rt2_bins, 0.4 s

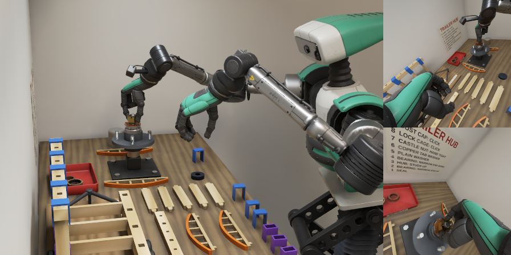R 668 -110 1038, 1 0 -100, 75 -66 0, 16, tips 14 25 124, 15 67 125, 7 45 62, -10 43 56, -22 42 51. L 469 263 1115, -7 -25 -97, -97 25 0, 22, tips 15 -28 125, 21 -65 126, 4 -65 125, -13 -66 122, -27 -68 109. Base. Camera 497 1538 1541, -1 -95 -31, -100 0 2

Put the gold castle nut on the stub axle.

0 128 128 128 128 128 128 190 128 121 128 128 135 128 128 127 130 128 127 129 128 128 129 128 128 128 128 128 128 195 128 128 128 128 128 128 128 128 128 128 128 128 128 128 128 128 128 128
